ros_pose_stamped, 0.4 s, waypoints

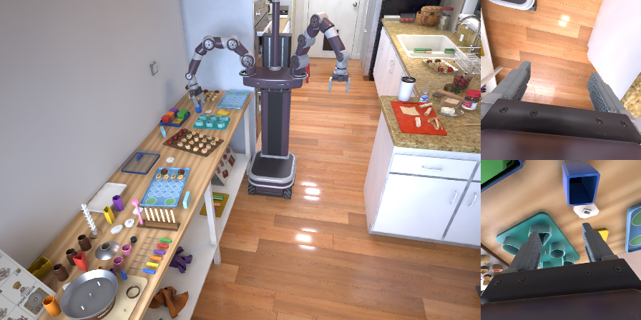R 208 -536 103, 7 26 -96, -96 29 1, 68. L 296 457 293, 0 0 -100, 0 100 0, 94. Base. Camera 2324 309 1154, -79 -21 -58, -22 97 -5
right_pose: {position: {x: 0.2078, y: -0.5358, z: 0.1025}, orientation: {x: -0.591, y: 0.795, z: 0.083, w: 0.106}}
right_gripper: {position: 0.0676}
left_pose: {position: {x: 0.2961, y: 0.4568, z: 0.2931}, orientation: {x: 0.000, y: -1.000, z: 0.000, w: 0.001}}
left_gripper: {position: 0.0940}
base: {forward: 0.0000, left: 0.0000, turn_left: 0.000}

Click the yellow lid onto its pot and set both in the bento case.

right_pose: {position: {x: 0.2079, y: -0.5356, z: 0.1029}, orientation: {x: -0.590, y: 0.796, z: 0.083, w: 0.106}}
left_pose: {position: {x: 0.2961, y: 0.4572, z: 0.2929}, orientation: {x: 0.000, y: -1.000, z: 0.000, w: 0.001}}
base: {forward: -0.0257, left: 0.0600, turn_left: 0.002}
